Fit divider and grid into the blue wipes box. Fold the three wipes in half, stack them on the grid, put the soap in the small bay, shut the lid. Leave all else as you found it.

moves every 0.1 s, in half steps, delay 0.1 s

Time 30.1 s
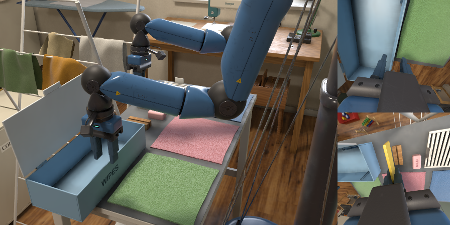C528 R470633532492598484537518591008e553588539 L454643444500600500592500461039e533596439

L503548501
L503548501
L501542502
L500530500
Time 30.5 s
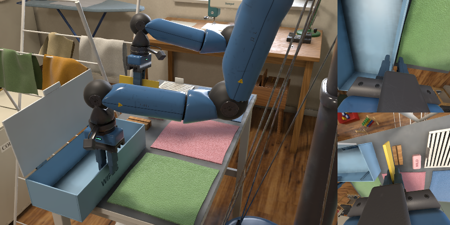C528 R470633532492598484537518591008e553588539 L454655444500600500592500461024e534596439

L500516500
L500506500
hold
hold
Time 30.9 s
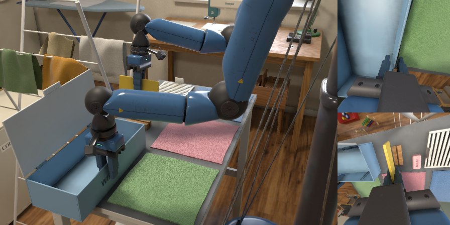C528 R470633532492598484537518591008e553588539 L454657444500600500592500461024e534596439

L502500499500498500476
hold
hold
L500498500
hold
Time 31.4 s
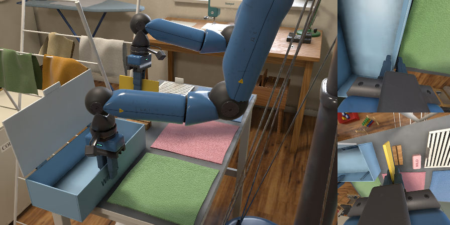C528 R470633532492598484537518591008e553588539 L454657444500600500592500462008e534596439

hold
hold
L500498500500500500500
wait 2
R500498500502500499500 L503498508
R502498499503500498500 L506498516
R503498498507500496500 L512498528
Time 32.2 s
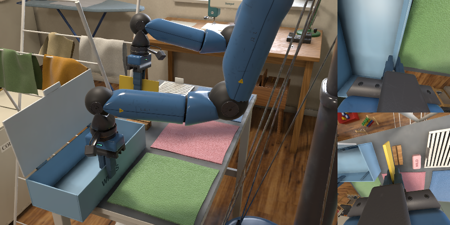C528 R470633532493599485537517591008e553588538 L455657445500600500592500462009e534596439

R504496499511502495500 L517498539
R506494501513502494500 L520500547
R506494501511500495500 L521500549
R504496499511500495500 L520498547
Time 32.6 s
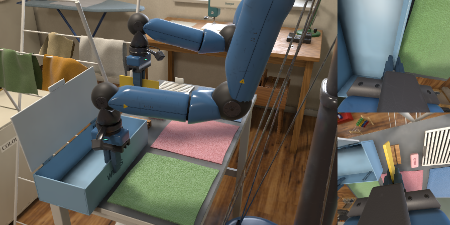C528 R471632531497600493538508592008e551587537 L458657453500600499593500463009e537597441

R503496498509500496500 L517498539
R503498501508500497500 L511498527
R503498501 L507498517500502500521
R502498499502500499500
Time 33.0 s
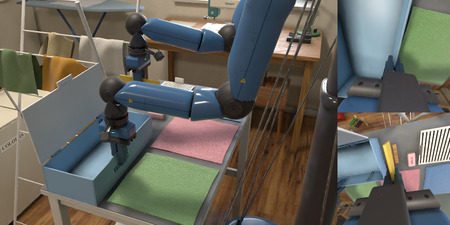C528 R471632531500600499538501592008e550586535 L461657459500600500593500463009e538597441

hold
hold
hold
hold
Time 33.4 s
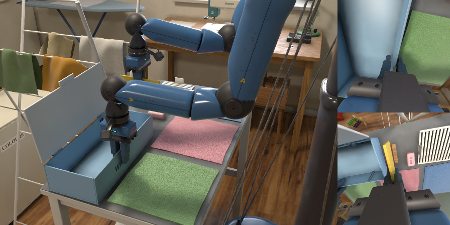C528 R471632531500600500538500592008e550586535 L461657461500600500593500462030e539597442

hold
hold
hold
L502484499
R499500498 L502462499
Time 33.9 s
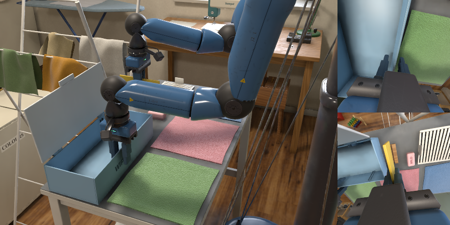C528 R471632531500600500538500592008e550586535 L461655460500600500592500462030e539597441

R492500484 L500436500504500499500
R484502465501500502500 L498418497510500501500
R479502454502500506500 L494418492518500502500
R474502447502500506500 L493426490527500504500
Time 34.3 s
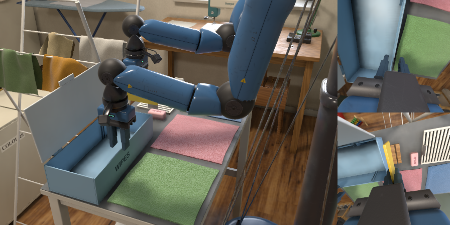C528 R468632525498600500538500592008e548585532 L461639460499600507592504462030e538597441

R473502446502500503500 L492434488529502504500
R473502446502498503500 L493442490527502501500
R474504447502498506500 L494458494520502501500
R474504447502500506500 L496474498513502501500
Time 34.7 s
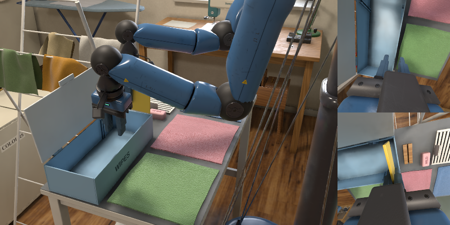C528 R462633513495600502538500593008e543581527 L459627457497596527592513463030e536596438

R476502454501500504500 L499488498
R480500460501500504500
R485500471
R490500482
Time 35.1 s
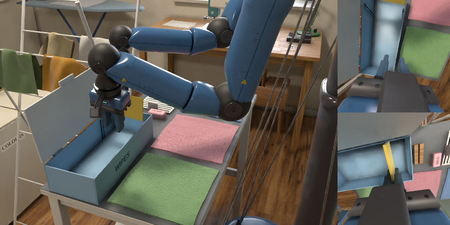C528 R457634504493600503538500593008e539577522 L459625457497596529592514462030e535596438

hold
R501500497
hold
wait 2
R500502500
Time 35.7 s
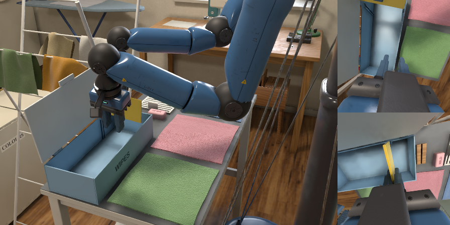C528 R457634503492600503538500593008e538577522 L459625457497596529592514462030e535596438

R500506500501498502500
R501508502
R503510501
R503510501
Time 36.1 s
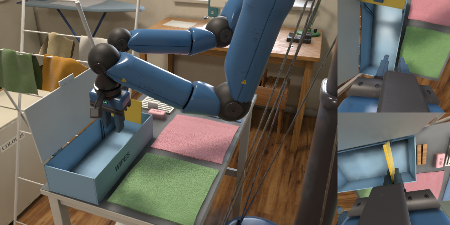C528 R457636503492600504537500593008e539577522 L459625457497596529592514462030e535596438

R503510498
R503510498
R502508499
R500508500499500498500
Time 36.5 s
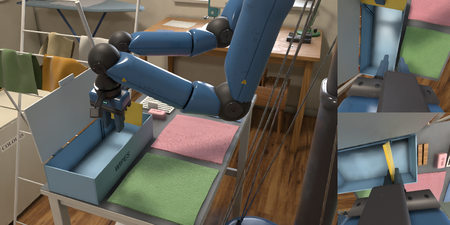C528 R457638502492600503537500593008e539577522 L459625457497596529592514462030e535596438

R500510500498500497500
R500510500498500497500
R500510500498500497500
R500508500499500496500
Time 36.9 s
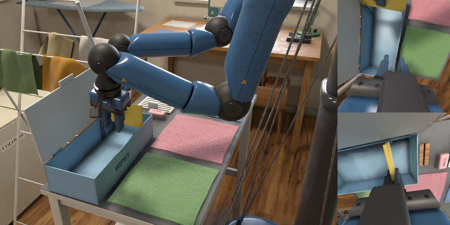C528 R457640503494600502537500593008e538576522 L459625457497596529592514462030e535596438

R500508500499500496500
R500510500498500497500
R499510503498500497500
R498508501499500496500
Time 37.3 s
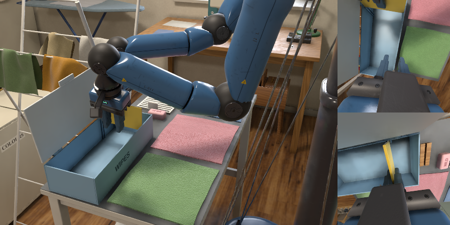C528 R457643503497600501537500593008e535574522 L459625457497596529592514462030e535596438

R498508501499500496500
R500506500498500497500
hold
hold
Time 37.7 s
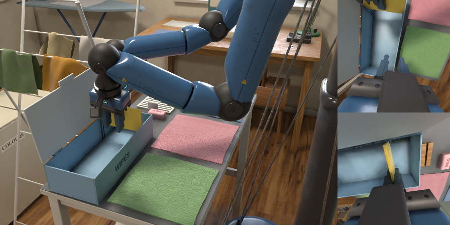C528 R457645503500600500537500593008e533572522 L459625457497596529592514462030e535596438

hold
hold
R500504500 L502504499
R500516500e500516500 L502516499e500518500
R500532500e500534500 L500532500e500536500
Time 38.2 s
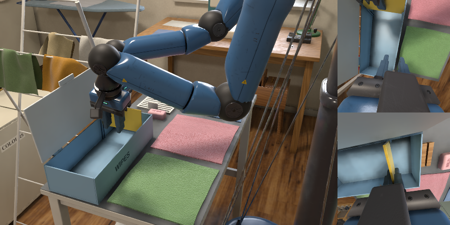C528 R457646503499600500537500593008e533574522 L459627457497596529592514462030e536598438

R500546500e500542500 L500544500e502542499
R500548500e497538499 L500548500e503542501
R500544500e499538498 L500546500e503540501
R500534500e500540500 L501536502e500540500
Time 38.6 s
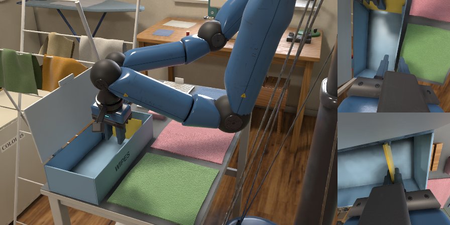C528 R457657503500600500537500593008e533582522 L459638457497596529592514462030e536607438

R500520500e503538501 L501520502e496536501
hold
hold
hold
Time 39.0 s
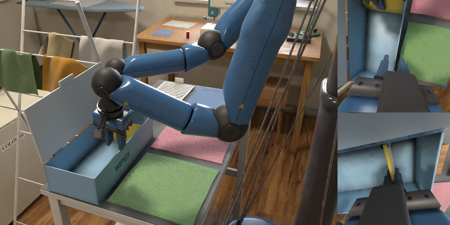C528 R456659503500600500537500593008e533587522 L459640457497596529592514462030e535611438

L502502499
hold
R501502502500500500512
hold
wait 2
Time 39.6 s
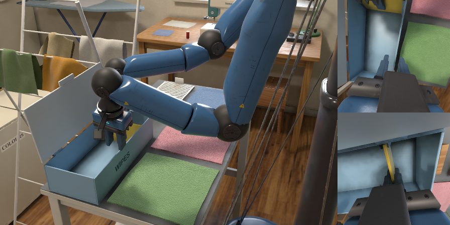C528 R456659503500600500537500593008e533587522 L459640457497596529592514462030e536611438

hold
hold
R501490497
R501474497
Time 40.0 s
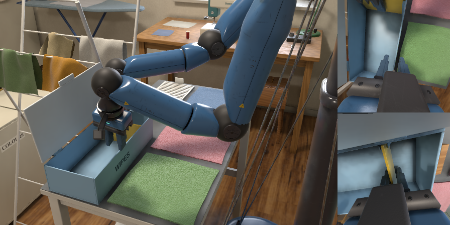C528 R457660503500600500537500593020e533587522 L459640457497596529592514462030e536611438

R500450500
R501424504
R506424520500488500540
R519450550502468499540
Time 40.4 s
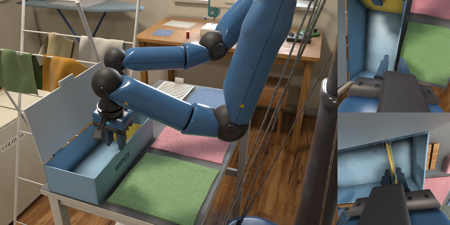C528 R456649503499600500537500593020e534589522 L459640457497596529592514462030e536611438

R531478575502454499540 L502498513498500501540
R538494592500444500540 L506498542496500501500
R538500600500440500540 L510500568492498498500
R539500601502440499535 L513502588489498498500
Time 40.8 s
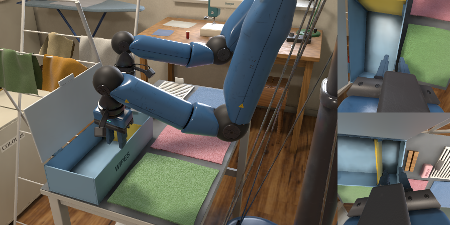C528 R463642521499600500499500600043e544597532 L460640463497596527592513462030e536611440

R540500599502440499500 L514502596489498498500
R539502597502440499500 L513500598490498499500
R539504597502446499500 L513500598490500499500
R540504596502456499500 L514502599489500498500
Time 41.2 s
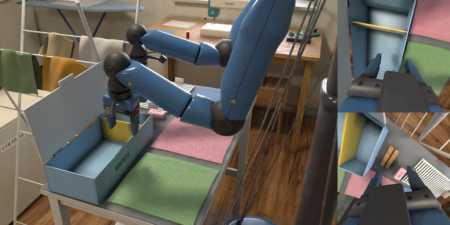C528 R472642543499600500456500590070e551602540 L463641485498598518592509463070e533610447

R543506596500466500500 L514500599487498499500
R542510595500474500500 L513500598487498499500
R543512596502478499500 L514500599490500499500
R543510596502478499500 L515500598490500499500
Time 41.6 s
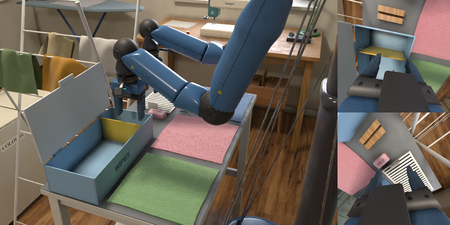C528 R482644564499600500435500576070e558605547 L466641507499600508593504463070e527607458

R542508595502478499500 L517502597492500498500
R541510593502480499500 L519506596493500497500
R544512594500480500500 L522510594494502499500
R544510594500480500500 L528514595
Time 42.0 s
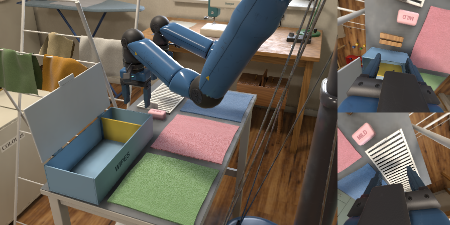C528 R491646586500600500423500564070e563606554 L470642528500600501593500463070e523600473

R544508594502478499500 L532518594500504500500
R542508595503478501500 L532518594500504500500
R543510592501480502500 L531518590501504502500
R538508585500482500500 L530518584503504501500
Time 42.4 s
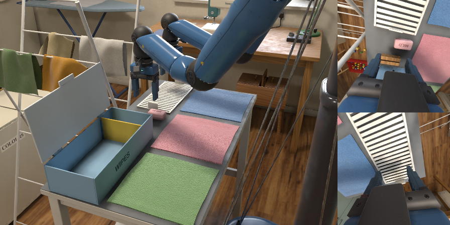C528 R501648607499600500414500551070e565605561 L477646550500600499592500460070e522593486

R530506569502484499500 L524516568
R521504546502490499500 L515508543
R511502524502496499500 L507504522
L503500508
